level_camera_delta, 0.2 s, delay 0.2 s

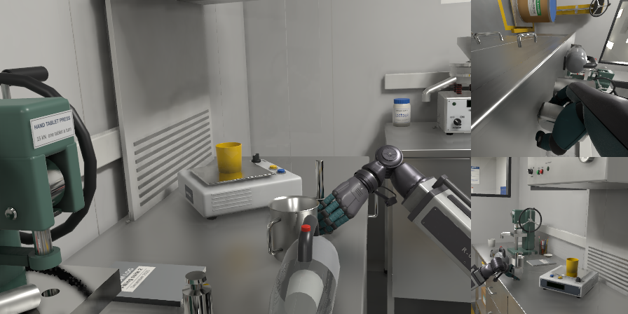R 188 447 1168, -77 60 23, -28 1 -96, 46, tips 15 17 122, 21 78 123, 4 78 123, -13 78 119, -28 80 107. Camera 1315, -1 22 98, 100 6 0

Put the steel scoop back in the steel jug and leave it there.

R502491496501496506516t500492500i500508500m500508500r500508500l500508498
